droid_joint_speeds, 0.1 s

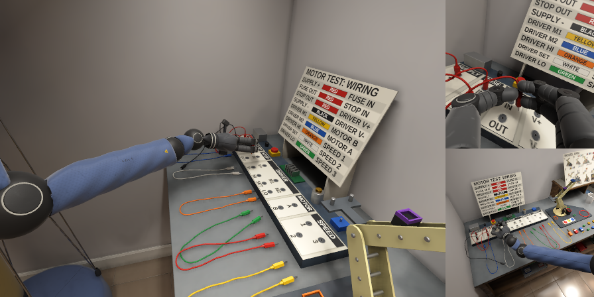R joints 24 20 -50 79 28 -27 106, 986 -103 103, 96 4 -28, 12 -96 26, 0, tips 0 -14 158, 15 5 161, -15 12 160. Torso joints 933. Base. Camera 543 -840 538, 34 81 -47, 92 -39 0

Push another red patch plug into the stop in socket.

[-0.06, -0.21, 0.17, -0.53, 0.08, 1.16, 0.69, 1.00, 0.000, 0.000, 0.000, 0.000, 0.000, 0.000, 0.000, 0.000, 0.000, 0.000, 0.000, 0.000, 0.00]
